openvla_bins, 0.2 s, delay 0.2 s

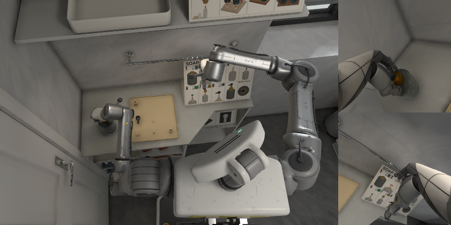R 164 -178 1209, 0 42 91, 0 -91 42, 104, tips 9 -10 133, 25 112 135, 7 113 135, -11 113 131. L -364 35 1364, 2 40 92, 96 26 -13, 50, tips 13 -18 134, 25 -84 136, 7 -84 135, -11 -43 71. Camera 1388, 0 -41 -91

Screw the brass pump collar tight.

128 128 128 128 128 128 255 128 128 128 128 128 128 128 128 128 128 128 128 128 128 128 127 125 123 123 128 128 128 128 128 128 128 128 128 128 128 128
